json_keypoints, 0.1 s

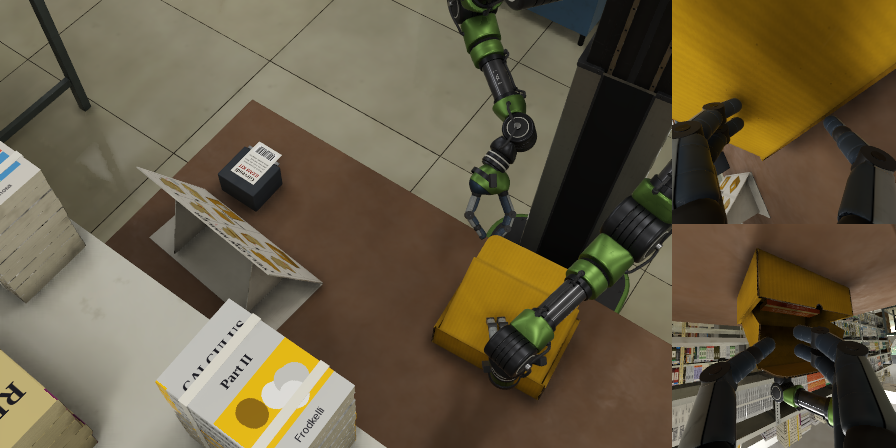R 327 -122 161, 70 45 -56, -56 83 -2, 20, tips 0 -19 145, 12 19 147, -12 18 146. L 548 8 112, -59 -32 -74, 60 44 -67, 90, tips 0 54 146, 12 -53 146, -12 -53 146. Base. Camera 1279 115 1730, -43 -30 -85, -53 85 -3
{"right": {"points": [243.0, -176.6, 228.1, 337.8, -138.8, 161.9, 315.5, -105.6, 161.0], "thumb": [0.0, -18.6, 145.2], "index": [11.5, 18.6, 146.9], "middle": [-11.5, 18.4, 146.3]}, "left": {"points": [619.1, 46.2, 200.3, 580.6, 31.7, 75.0, 515.0, -16.3, 148.6], "thumb": [0.0, 53.7, 145.7], "index": [11.5, -53.3, 146.2], "middle": [-11.5, -52.8, 146.4]}, "base": [0.0, 0.0, 0.000]}

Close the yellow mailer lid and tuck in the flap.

{"right": {"points": [227.6, -130.9, 262.5, 297.1, -86.8, 173.0, 265.1, -63.8, 168.3], "thumb": [0.0, -18.2, 145.4], "index": [11.5, 18.7, 146.6], "middle": [-11.5, 17.6, 146.5]}, "left": {"points": [619.2, 46.1, 199.4, 581.8, 32.0, 73.6, 515.4, -16.3, 146.8], "thumb": [0.0, 54.0, 145.7], "index": [11.5, -52.0, 146.4], "middle": [-11.5, -53.1, 146.4]}}
